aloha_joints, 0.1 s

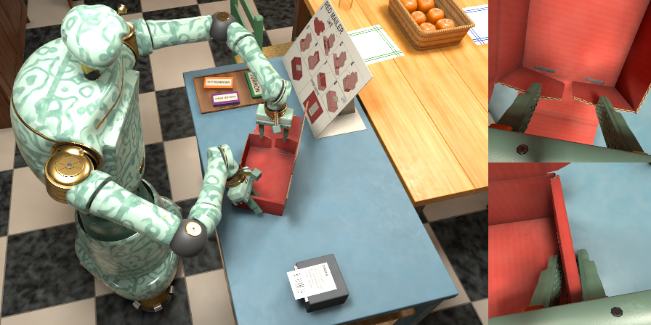R joints 84 21 -99 106 73 -116 132, 537 -100 30, 56 -25 -79, -14 -97 20, 20. L joints 99 28 -97 84 118 -97 -12, 567 139 83, 0 0 -100, -99 14 -1, 66. Torso joints 236. Base. Camera 558 -774 1213, -6 58 -82, 100 9 -1
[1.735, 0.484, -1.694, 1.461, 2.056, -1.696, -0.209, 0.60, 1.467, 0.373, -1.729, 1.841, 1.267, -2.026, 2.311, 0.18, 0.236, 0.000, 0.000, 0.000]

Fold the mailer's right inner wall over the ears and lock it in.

[1.731, 0.483, -1.695, 1.452, 2.058, -1.695, -0.214, 0.60, 1.446, 0.356, -1.753, 1.810, 1.218, -2.013, 2.314, 0.28, 0.235, 0.000, 0.000, 0.000]
